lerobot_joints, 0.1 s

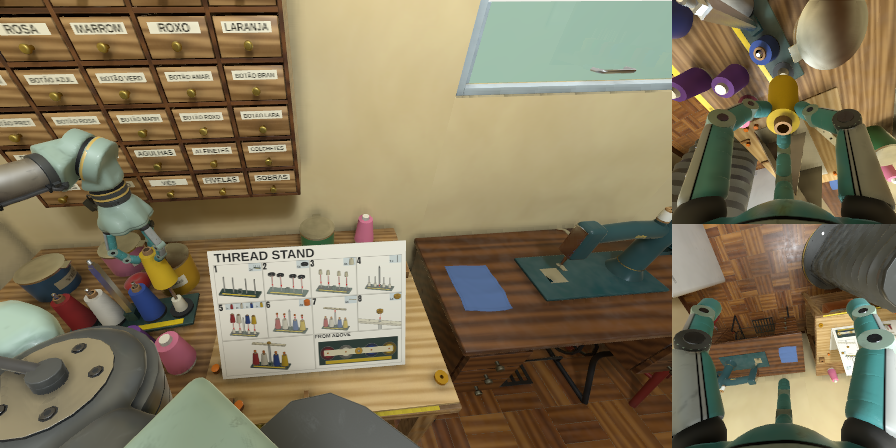R joints 155 56 -114 102 -111 150 75, 336 -337 1405, 0 0 -100, 0 100 0, 142, tips 0 -82 147, 71 41 147, -71 41 147. L joints 78 110 -83 99 -118 102 2, 216 650 1073, 0 0 -100, 72 70 0, 32, tips 0 22 146, 21 -12 146, -23 -14 146. Torso joints 487. Base. Camera 93 49 1532, 63 43 -65, 57 -82 0
{"right_j1.pos": 154.9, "right_j2.pos": 55.7, "right_j3.pos": -114.1, "right_j4.pos": 101.6, "right_j5.pos": -110.6, "right_j6.pos": 149.7, "right_j7.pos": 75.3, "right_grip.pos": 100, "right_thumb_x.pos": 0.0, "right_thumb_y.pos": -81.8, "right_thumb_z.pos": 146.7, "right_index_x.pos": 70.7, "right_index_y.pos": 40.8, "right_index_z.pos": 146.7, "right_middle_x.pos": -70.7, "right_middle_y.pos": 40.8, "right_middle_z.pos": 146.7, "left_j1.pos": 77.8, "left_j2.pos": 109.9, "left_j3.pos": -83.5, "left_j4.pos": 99.5, "left_j5.pos": -118.1, "left_j6.pos": 101.7, "left_j7.pos": 2.3, "left_grip.pos": 23, "left_thumb_x.pos": 0.0, "left_thumb_y.pos": 22.0, "left_thumb_z.pos": 146.4, "left_index_x.pos": 20.5, "left_index_y.pos": -12.2, "left_index_z.pos": 146.0, "left_middle_x.pos": -22.9, "left_middle_y.pos": -13.5, "left_middle_z.pos": 146.4, "t1.pos": 487.1, "forward.pos": 0.0, "left.pos": 0.0, "turn_left.pos": 0.0}

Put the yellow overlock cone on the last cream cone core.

{"right_j1.pos": 154.9, "right_j2.pos": 55.7, "right_j3.pos": -114.1, "right_j4.pos": 101.6, "right_j5.pos": -110.6, "right_j6.pos": 149.7, "right_j7.pos": 75.3, "right_grip.pos": 100, "right_thumb_x.pos": 0.0, "right_thumb_y.pos": -81.8, "right_thumb_z.pos": 146.7, "right_index_x.pos": 70.7, "right_index_y.pos": 40.8, "right_index_z.pos": 146.8, "right_middle_x.pos": -70.7, "right_middle_y.pos": 40.8, "right_middle_z.pos": 146.8, "left_j1.pos": 79.4, "left_j2.pos": 109.3, "left_j3.pos": -91.8, "left_j4.pos": 99.6, "left_j5.pos": -116.0, "left_j6.pos": 92.4, "left_j7.pos": 6.8, "left_grip.pos": 12, "left_thumb_x.pos": -1.0, "left_thumb_y.pos": 7.0, "left_thumb_z.pos": 140.4, "left_index_x.pos": 1.6, "left_index_y.pos": -2.2, "left_index_z.pos": 137.0, "left_middle_x.pos": -3.7, "left_middle_y.pos": -0.7, "left_middle_z.pos": 136.4, "t1.pos": 487.1, "forward.pos": 0.0, "left.pos": 0.0, "turn_left.pos": 0.0}
